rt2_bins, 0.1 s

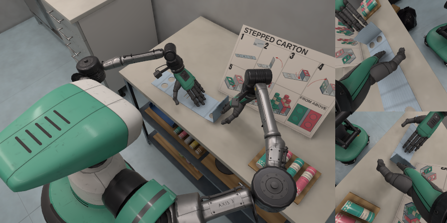R 561 -211 96, -3 -50 -87, 7 86 -50, 62, tips 90 72 72, 27 144 97, 4 153 101, -18 145 98, -39 124 84. L 566 106 16, 0 26 -96, -6 96 26, 63, tips 90 -72 73, 27 -143 97, 5 -157 98, -18 -147 96, -39 -125 83. Base. Camera 59 -368 878, 37 44 -82, 65 -75 -10

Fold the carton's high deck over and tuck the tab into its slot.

0 128 125 119 134 127 128 91 128 128 128 128 128 128 128 128 128 128 128 128 128 128 128 128 128 128 128 128 128 126 128 128 128 128 128 128 128 128 128 128 128 128 128 128 128 128 128 128
